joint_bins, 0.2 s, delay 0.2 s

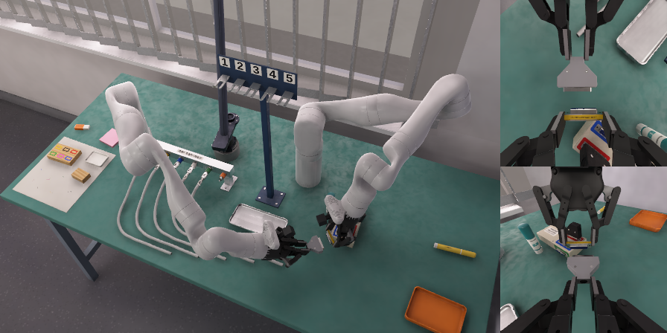R joints 38 75 -23 46 -42 57 99, 399 369 884, -45 71 -54, 86 50 -6, 19. L joints -90 68 -90 125 61 64 29, 334 462 889, 9 -27 -96, -86 -51 7, 53. Camera 1120 500 2147, -61 -22 -76, -26 96 -7

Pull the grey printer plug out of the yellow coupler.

126 125 127 135 127 123 130 0 126 126 132 129 131 122 115 128
